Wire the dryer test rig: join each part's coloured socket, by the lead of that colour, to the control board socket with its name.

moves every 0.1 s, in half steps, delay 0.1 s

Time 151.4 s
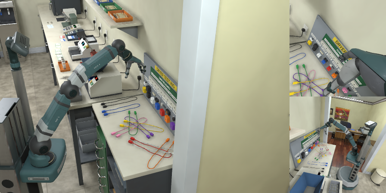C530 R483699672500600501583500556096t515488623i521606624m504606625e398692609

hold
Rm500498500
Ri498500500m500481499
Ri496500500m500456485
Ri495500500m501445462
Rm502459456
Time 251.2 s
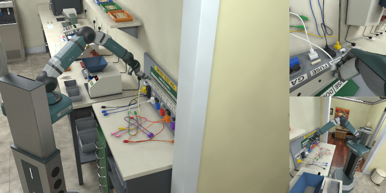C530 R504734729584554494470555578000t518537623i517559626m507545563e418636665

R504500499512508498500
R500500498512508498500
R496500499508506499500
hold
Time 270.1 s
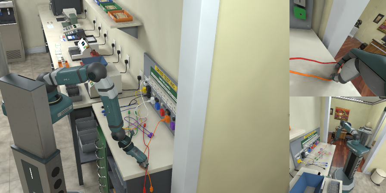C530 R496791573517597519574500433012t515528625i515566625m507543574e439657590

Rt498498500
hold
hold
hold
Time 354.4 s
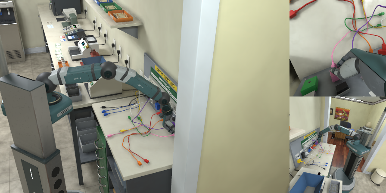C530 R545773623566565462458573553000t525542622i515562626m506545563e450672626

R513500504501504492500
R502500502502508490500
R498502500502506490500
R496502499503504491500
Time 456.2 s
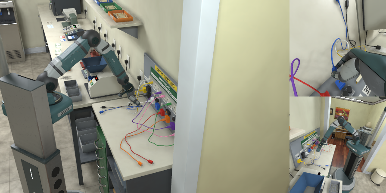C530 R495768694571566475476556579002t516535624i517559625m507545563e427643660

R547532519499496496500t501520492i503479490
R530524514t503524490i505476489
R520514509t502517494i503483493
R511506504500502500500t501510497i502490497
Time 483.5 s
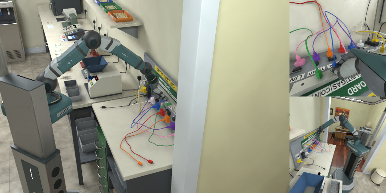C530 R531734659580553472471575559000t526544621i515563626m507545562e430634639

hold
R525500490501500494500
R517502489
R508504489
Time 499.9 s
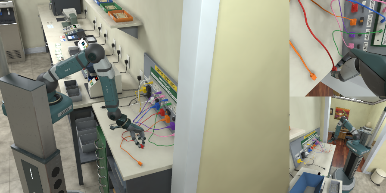C530 R491769593531573439577518561001t516536624i516559626m507545563e434637609

R427450568492472527500t502524489i504474488
R431464579492466527500t503524490
R434476589490462528500
R435482593490458526500
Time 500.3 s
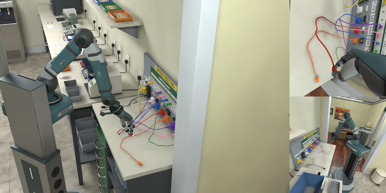C530 R476758608529575441558535573000t515537624i518559626m507545563e421622618

R435482595490456526500
R437482594489456524500
R440482596489454522500
R450478600490452516500
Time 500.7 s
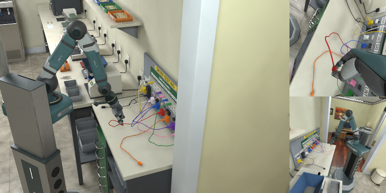C530 R461754629535576445521550584000t515537624i518559626m507545563e409614629

R461474605493450505500
R476472611495450497500t506523490
R488470611499452490500
R495468612502454486500
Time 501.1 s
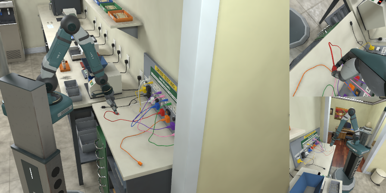C530 R455749648549575455493555583000t515537624i518559626m507545563e403612635

R497466612502456484500
R504466611504460483500
R518466605504468485500
R550468588504480485500
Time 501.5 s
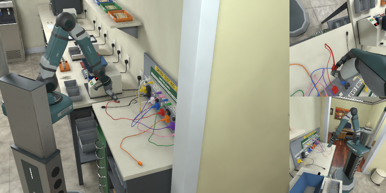C530 R456741673570567476472557577000t519537624i517559626m507545563e395610642

R577470569506492487500
R591472557506498487500
R595472551506498487500
R597472550506498487500
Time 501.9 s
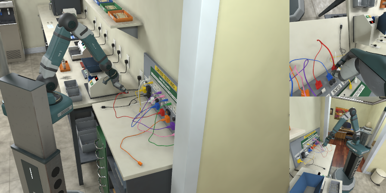C530 R471735686576562482472557577000t519537624i517559626m507545563e399613645

R597474550504500487500
R592486545504500489500
R585500540505500491500t501523490
R565516529
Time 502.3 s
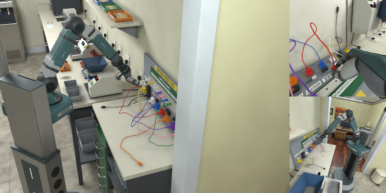C530 R494730698582555484477556579000t519537624i517559626m507545563e410620651

R545528519502500498500
R530524512
R519514507t501520492i503476490
R511506504500500500500t500512496i501484494m500500499
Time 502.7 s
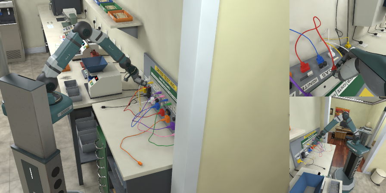C530 R503734701583554484478556580000t518537624i517559626m507545563e415626654

R505502503t500509497i502487495
R502502502
hold
Ri502488496
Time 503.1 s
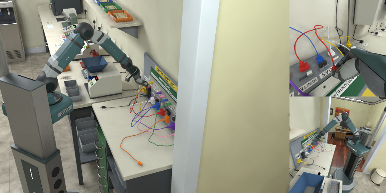C530 R504735702583554484478556580002t518535624i516559626m507545562e416627654

hold
hold
hold
Rt499511497
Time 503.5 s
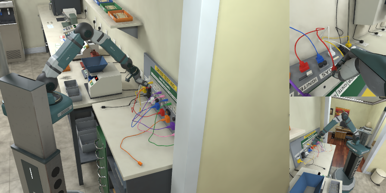C530 R504735702583554484478556580002t518536624i516559626m507545562e416627654

hold
hold
hold
R505500503
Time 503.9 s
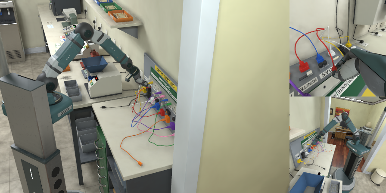C530 R504735702583554484478556580002t517535624i516559626m507545562e416627654

R511500506
R518502511
R522500513
R518500509
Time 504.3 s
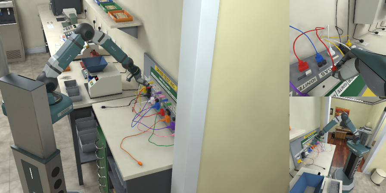C530 R507735704582554484478556580002t517535624i516559626m507545562e418629655

R513500506
R511500504
R509500503
R510498502498498500500
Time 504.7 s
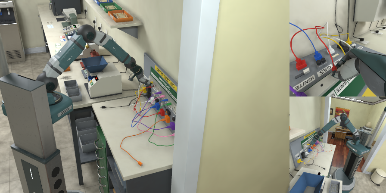C530 R510735705583554484479556580002t517535624i516559626m507545562e419631656

R514498502t499513496i502486495m500500501
R514498502496498501500t499515495i503483494
R514496500496496501500t499518494i503481493
R512496500t500520492i504479491
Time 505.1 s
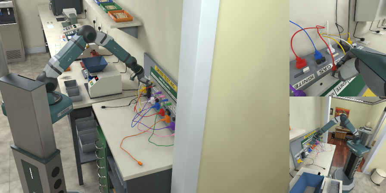C530 R511735705582554484477558578001t518536624i516559626m507545563e420632656

Rt500522491i504476490
Rt500525490i502473488
hold
Rt501524490
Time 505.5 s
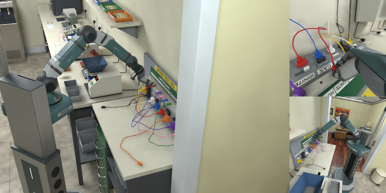C530 R512735705582554484476559577000t517537624i517559626m507545563e420632656

Rt501525489
hold
R510498502t502528487i504470485
R512498502498498500500t502529486i504469484
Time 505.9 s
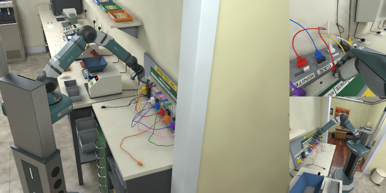C530 R512735705582554484476559577000t517537624i517559626m507545563e420632656

R514496502
R521496503498498498500i505468484
R523494505498498498500
R525494504498498498500
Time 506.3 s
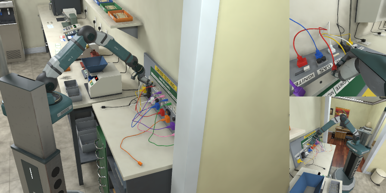C530 R512735705582555484475560576000t518538624i517559626m507545563e421632656

R527496504498498498500
hold
R523498503
hold
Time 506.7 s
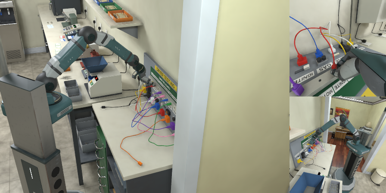C530 R513734706582555484473561574000t522539623i516560626m507545563e421633657

hold
R524496500500498498500t498528486i506466482
R528496498498498498500t498529485i506464481
R530496498
R530496500
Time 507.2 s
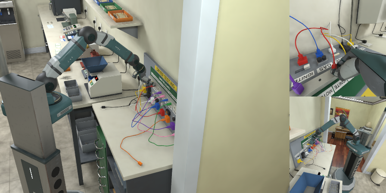C530 R513734706582555484472563573000t522540623i516561626m507545563e421633657

R532496497
R532496495501500496500
R532498497
R530500498
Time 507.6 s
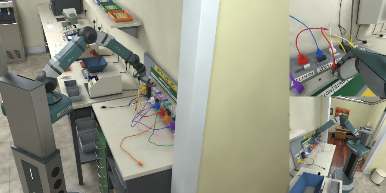C530 R513734706582555484471563572000t523540623i517561626m507545563e421633657

R530498500
hold
R530496500
R530494500
hold
R530496498
hold
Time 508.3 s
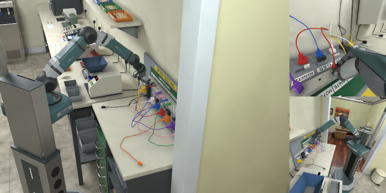C530 R513734706582555484471563572000t523540623i517561626m507545563e421633657

hold
R522498497
R512500496
R505500495501500496500
R503500493
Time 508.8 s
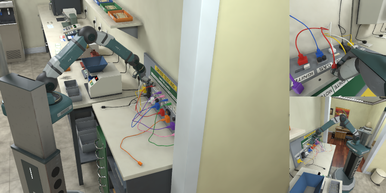C530 R513734706582555485472563573000t522540623i516561626m507545563e421632656

R503500495
hold
hold
R501500496500500500500t499515494i503480493
R499500496t501500500i500499500
